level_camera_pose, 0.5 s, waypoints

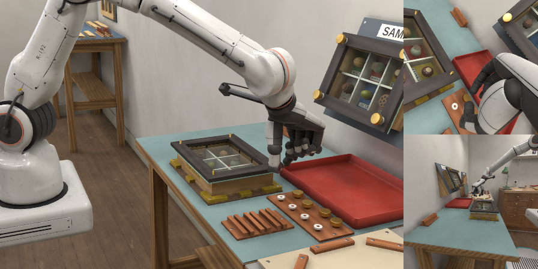R 198 465 1080, 1 100 0, 59 0 81, 7, tips 25 45 154, 25 86 155, 9 62 105, -14 57 93, -30 55 84. Base. Camera 555, 0 33 94, 100 -1 0
R550616520501600500559500581007t500500500i500500500m500500500r500500500l500500500 B500500500

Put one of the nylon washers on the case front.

R550638521501600499553500585008t500500501i499502501m500500501r500500501l501500501
